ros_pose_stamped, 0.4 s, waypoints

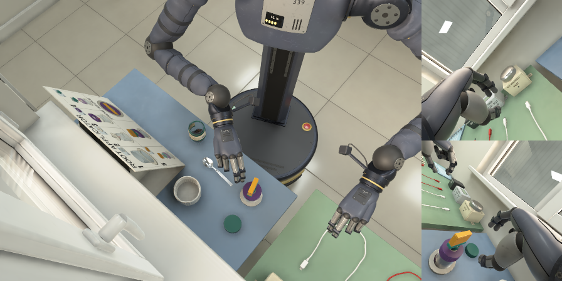R 472 -24 166, 46 26 -85, 75 41 53, 60, tips 15 9 124, 24 84 125, 7 84 125, -10 41 66, -21 39 60. L 548 280 173, 53 -5 -85, -76 41 -50, 26, tips 14 -26 124, 23 -67 125, 6 -67 125, -10 -40 66, -21 -39 60. Base. Camera 809 60 1144, -38 -17 -91, -31 95 -5
right_pose: {position: {x: 0.4715, y: -0.0239, z: 0.1661}, orientation: {x: 0.491, y: 0.827, z: 0.236, w: 0.137}}
right_gripper: {position: 0.0597}
right_thumb: {thumb_x: 0.0153, thumb_y: 0.0094, thumb_z: 0.1241}
right_index: {index_x: 0.0237, index_y: 0.0839, index_z: 0.1253}
right_middle: {middle_x: 0.0068, middle_y: 0.0842, middle_z: 0.1253}
right_ring: {ring_x: -0.0097, ring_y: 0.0405, ring_z: 0.0663}
right_little: {little_x: -0.0210, little_y: 0.0388, little_z: 0.0597}
left_pose: {position: {x: 0.5482, y: 0.2797, z: 0.1728}, orientation: {x: -0.515, y: 0.811, z: -0.169, w: 0.221}}
left_gripper: {position: 0.0257}
left_thumb: {thumb_x: 0.0144, thumb_y: -0.0262, thumb_z: 0.1239}
left_index: {index_x: 0.0234, index_y: -0.0668, index_z: 0.1253}
left_middle: {middle_x: 0.0063, middle_y: -0.0671, middle_z: 0.1252}
left_ring: {ring_x: -0.0100, ring_y: -0.0404, ring_z: 0.0661}
left_little: {little_x: -0.0215, little_y: -0.0386, little_z: 0.0597}
base: {forward: 0.0000, left: 0.0000, turn_left: 0.000}

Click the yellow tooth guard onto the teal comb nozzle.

finished: true
